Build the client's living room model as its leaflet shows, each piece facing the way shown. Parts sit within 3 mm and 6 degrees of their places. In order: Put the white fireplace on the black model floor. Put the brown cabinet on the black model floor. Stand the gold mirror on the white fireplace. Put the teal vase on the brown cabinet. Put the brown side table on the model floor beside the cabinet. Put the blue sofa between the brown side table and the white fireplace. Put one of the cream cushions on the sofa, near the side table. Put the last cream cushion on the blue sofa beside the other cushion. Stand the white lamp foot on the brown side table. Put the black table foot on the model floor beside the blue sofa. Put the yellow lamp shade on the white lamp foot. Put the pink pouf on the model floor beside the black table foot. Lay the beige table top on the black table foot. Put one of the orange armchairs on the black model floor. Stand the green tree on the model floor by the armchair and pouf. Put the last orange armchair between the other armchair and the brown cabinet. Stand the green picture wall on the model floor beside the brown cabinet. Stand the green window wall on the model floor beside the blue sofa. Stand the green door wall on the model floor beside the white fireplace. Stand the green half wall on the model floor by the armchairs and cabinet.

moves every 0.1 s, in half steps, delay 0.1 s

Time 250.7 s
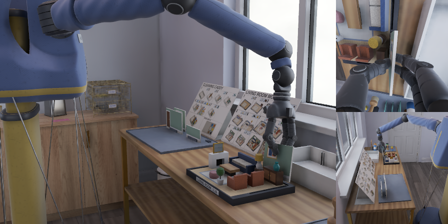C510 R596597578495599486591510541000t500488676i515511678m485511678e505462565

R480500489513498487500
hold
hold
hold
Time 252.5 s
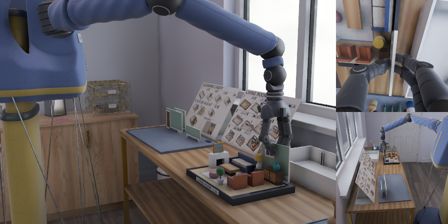C510 R594595577500600492591503542000t500488676i515511678m485511678e496464553

R521492523483500527500e586534638
R519492523483500527500e582550646
R513492519485502523500e572546645
R509490514489502518500
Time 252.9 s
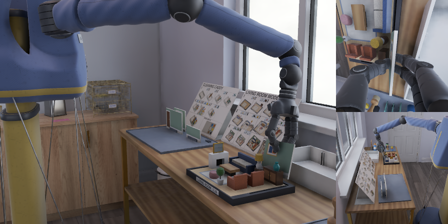C510 R598595580481597482588525540000t500488676i515511678m485511678e512468577

hold
R496496504496500502500
hold
hold
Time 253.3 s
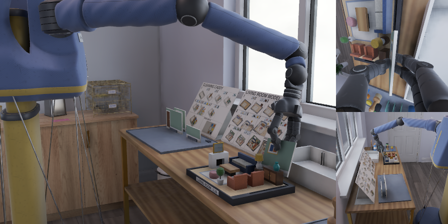C510 R599594581476595479587531538000t500488676i515511678m485511678e518471590

R496508496498500498500
R496516490498498494500
R496512492
R496502498500500496500
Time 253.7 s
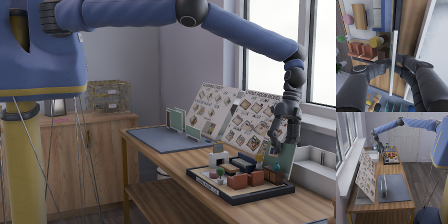C510 R599596580478595478587529539000t500488676i515511678m485511678e517471589

R498498502
R498498502
R500500504
R502500504
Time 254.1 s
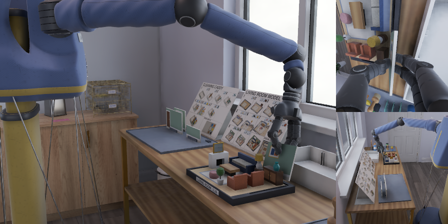C510 R600597580479595478588528539000t500488676i515511677m485511678e517472588

R506500506
R506500506500500498500
R498498500502500494500
R484494493505500488500
